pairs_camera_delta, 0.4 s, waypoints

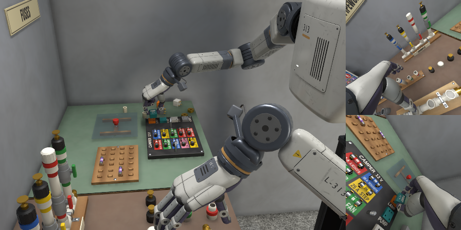R -80 -15 1254, -6 76 65, -97 12 -23, 14, tips 15 26 124, 15 66 125, 7 44 69, -9 41 61, -21 40 56. L 38 189 564, 0 89 45, 99 -5 10, 96, tips 15 12 123, 21 -106 124, 4 -106 125, -13 -107 122, -28 -104 102. Base. Camera 629, 0 -89 -46

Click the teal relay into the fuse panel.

R: position x=+16 y=-9 z=+4 rotation rx=-7.4 ry=-26.6 rz=-18.8 grip=-14 thumb thumb_x=+1 thumb_y=+4 thumb_z=-1 index index_x=+0 index_y=-4 index_z=-1 middle middle_x=+0 middle_y=+0 middle_z=+1 ring ring_x=+0 ring_y=+0 ring_z=+0 little little_x=+0 little_y=+0 little_z=+0 | L: position x=+0 y=+0 z=+1 rotation rx=+0.4 ry=+0.0 rz=+0.0 | base forward=+0 left=+0 turn_left=+0.0
